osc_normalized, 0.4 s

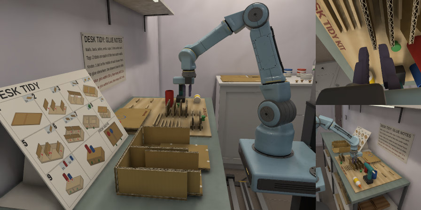R 435 -145 957, 0 0 -100, 100 -1 0, 15. Base. Camera 381 976 1205, 18 -95 -26, -98 -18 -3

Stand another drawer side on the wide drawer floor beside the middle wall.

[0.003, -0.061, -0.005, 0.003, 0.002, 0.037, 0.58, 0.000, 0.000, 0.000]
